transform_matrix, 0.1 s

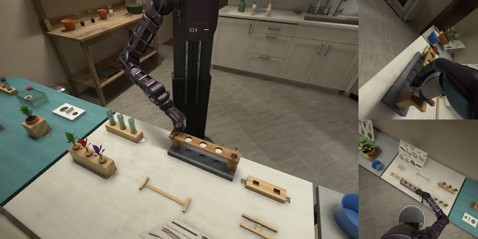R 416 -120 130, 11 0 -99, 50 87 5, 6, tips 12 30 104, 19 49 105, 5 49 105, -9 36 47, -18 35 43. Base. Camera 1035 -156 724, -75 5 -66, 7 100 0
matrix: -0.860 0.498 0.112 0.416 0.501 0.865 -0.003 -0.120 -0.098 0.054 -0.994 0.130; gripper: 0.006; thumb: 0.012 0.030 0.104; index: 0.019 0.049 0.105; middle: 0.005 0.049 0.105; ring: -0.009 0.036 0.047; little: -0.018 0.035 0.043
base: 0.000 0.000 0.000

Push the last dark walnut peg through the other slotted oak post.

matrix: -0.860 0.498 0.108 0.416 0.501 0.865 -0.002 -0.121 -0.095 0.052 -0.994 0.130; gripper: 0.000; thumb: 0.012 0.034 0.103; index: 0.019 0.047 0.104; middle: 0.005 0.047 0.104; ring: -0.009 0.036 0.046
